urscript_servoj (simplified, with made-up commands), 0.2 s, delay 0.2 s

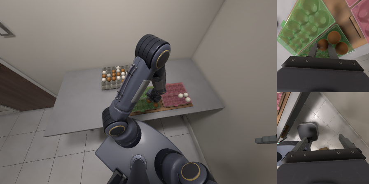R joints 19 -5 0 100 -19 79 -17, 326 -398 1156, 0 0 -100, 0 -100 0, 110. L joints -31 48 -23 120 -35 27 46, 378 166 865, 1 22 -98, -2 -98 -22, 37. Torso joints 568. Base. Head 35 58. Camera 29 38 1567, 43 30 -85, 57 -82 0
right: servoj([0.3372, -0.0899, -0.0054, 1.7397, -0.3345, 1.3812, -0.2974])
right: rq_move(0)
left: servoj([-0.5433, 0.8386, -0.3999, 2.0866, -0.6037, 0.4713, 0.7950])
left: rq_move(168)
set_torso([0.568])
set_base([0.000, 0.000, 0.0000])
set_head([0.6113, 1.0131])

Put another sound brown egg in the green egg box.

left: servoj([-0.5425, 0.8398, -0.3998, 2.0856, -0.6045, 0.4691, 0.7941])
left: rq_move(155)
set_base([0.000, 0.000, -0.0001])
set_head([0.6103, 1.0130])
